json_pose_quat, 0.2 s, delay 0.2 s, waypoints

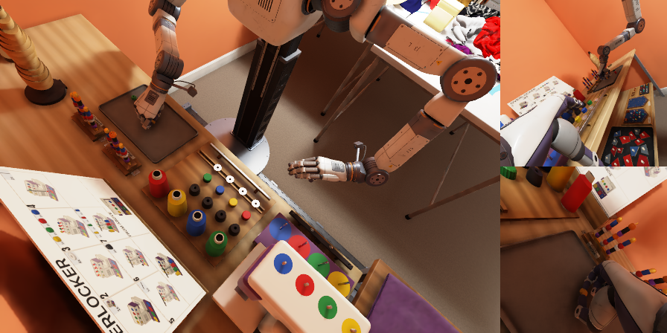R 473 -88 769, 5 -16 -99, 95 31 -1, 2, tips 18 34 106, 18 58 108, 7 44 68, -10 41 61, -21 40 55. L 260 428 849, 34 -43 -84, -51 66 -54, 96, tips 15 12 123, 21 -106 124, 4 -106 125, -13 -107 122, -28 -104 102. Base. Camera 790 448 1550, -50 -19 -85, -65 73 22
{"right": {"position": [0.473, -0.088, 0.769], "rotation": [0.065, 0.584, 0.808, -0.051], "gripper": 0.002, "thumb": [0.018, 0.034, 0.106], "index": [0.018, 0.058, 0.108], "middle": [0.007, 0.044, 0.068], "ring": [-0.010, 0.041, 0.061], "little": [-0.021, 0.040, 0.055]}, "left": {"position": [0.260, 0.428, 0.849], "rotation": [0.095, -0.311, 0.907, -0.268], "gripper": 0.096, "thumb": [0.015, 0.012, 0.123], "index": [0.021, -0.106, 0.124], "middle": [0.004, -0.106, 0.125], "ring": [-0.013, -0.107, 0.122], "little": [-0.028, -0.104, 0.102]}, "base": [0.000, 0.000, 0.000]}

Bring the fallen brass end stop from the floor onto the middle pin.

{"right": {"position": [0.473, -0.087, 0.767], "rotation": [-0.001, 0.586, 0.810, 0.001], "gripper": 0.000, "thumb": [0.018, 0.035, 0.105], "index": [0.019, 0.056, 0.107], "middle": [0.006, 0.044, 0.069]}, "left": {"position": [0.260, 0.428, 0.848]}}
